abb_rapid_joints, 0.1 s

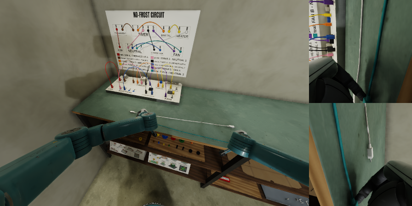R joints 45 60 -68 115 5 -97 50, 437 -433 13, -14 -69 -71, 98 -19 0, 9, tips 15 30 125, 16 63 125, 6 44 74. L joints 58 17 -76 88 -2 -97 37, 556 164 13, 12 70 -71, -98 18 0, 5, tips 15 -33 124, 16 -62 125, 6 -44 73. Torso joints 321. Base. Camera 147 8 524, 74 7 -66, 10 -100 0
T_ROB_R: MoveAbsJ [44.7,60.2,-67.6,114.8,5.3,-97.3,50.2], vmax, fine, tool0;
T_ROB_R: g_MoveTo 8.6;
T_ROB_R: Set_thumb [14.7,29.8,124.6];
T_ROB_R: Set_index [15.7,63.2,124.9];
T_ROB_R: Set_middle [6.1,43.6,74.0];
T_ROB_L: MoveAbsJ [58.1,17.0,-75.9,87.6,-1.8,-97.3,36.8], vmax, fine, tool0;
T_ROB_L: g_MoveTo 5.2;
T_ROB_L: Set_thumb [14.9,-32.6,124.1];
T_ROB_L: Set_index [15.7,-61.9,124.8];
T_ROB_L: Set_middle [6.3,-43.5,73.4];
Set_torso [321.3];
Set_base [0.0,0.0,0.0];

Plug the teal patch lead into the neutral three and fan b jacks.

T_ROB_R: MoveAbsJ [44.6,60.2,-67.7,114.8,5.2,-97.2,50.4], vmax, fine, tool0;
T_ROB_R: g_MoveTo 9.9;
T_ROB_R: Set_thumb [15.4,29.5,124.8];
T_ROB_R: Set_index [15.8,63.9,125.5];
T_ROB_R: Set_middle [6.0,43.3,73.8];
T_ROB_L: MoveAbsJ [58.0,17.1,-75.9,87.5,-1.8,-96.9,36.8], vmax, fine, tool0;
T_ROB_L: g_MoveTo 9.8;
T_ROB_L: Set_thumb [15.0,-29.1,124.4];
T_ROB_L: Set_index [15.2,-64.9,125.2];
T_ROB_L: Set_middle [6.3,-43.5,74.7];
Set_base [0.2,0.0,0.0];
